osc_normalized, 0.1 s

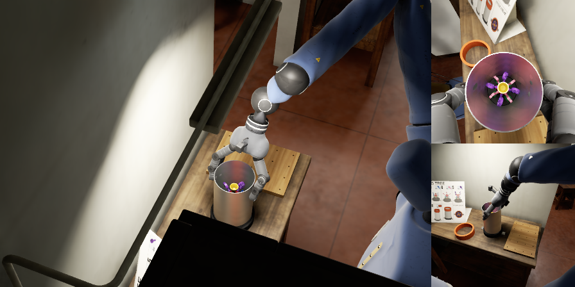R 567 33 153, 5 49 -87, 99 -11 0, 106, tips 0 -64 177, 15 64 178, -15 65 178. Camera 110 1013 1655, 30 -56 -78, -87 -49 2

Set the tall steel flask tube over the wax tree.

[0.001, 0.001, -0.013, 0.000, 0.000, 0.000, -0.20, 0.000, 0.000, 0.000, 0.000, 0.000, 0.000, 0.000, 0.000, 0.000]
